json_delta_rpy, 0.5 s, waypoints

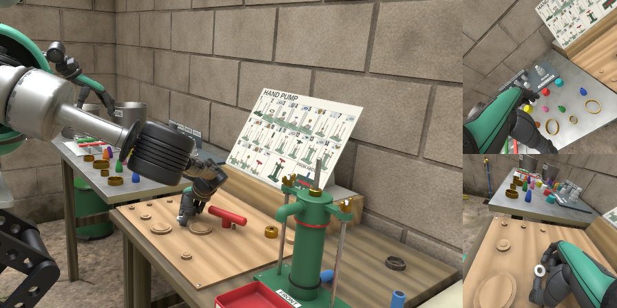R 491 -55 -4, -26 14 -95, 46 89 0, 19, tips 17 23 106, 17 70 107, 6 44 74, -10 40 66, -21 39 59. L 384 349 242, 0 0 -100, -100 0 0, 96, tips 15 12 123, 21 -106 124, 4 -106 125, -12 -107 122, -28 -104 102. Camera -24 -956 501, 58 77 -27, 81 -59 6

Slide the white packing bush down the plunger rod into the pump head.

{"right": {"position": {"x": 0.0, "y": -0.1, "z": -0.5}, "rotation": {"roll": 0.2, "pitch": -0.7, "yaw": -0.1}, "grip": 0.08, "thumb": {"thumb_x": 0.1, "thumb_y": 5.4, "thumb_z": 0.0}, "index": {"index_x": 0.8, "index_y": -10.1, "index_z": 0.6}, "middle": {"middle_x": -0.3, "middle_y": 0.1, "middle_z": -0.6}, "ring": {"ring_x": -0.2, "ring_y": -0.3, "ring_z": -0.4}, "little": {"little_x": -0.4, "little_y": 0.3, "little_z": 0.3}}, "left": {"position": {"x": 0.2, "y": 0.0, "z": -0.1}}}
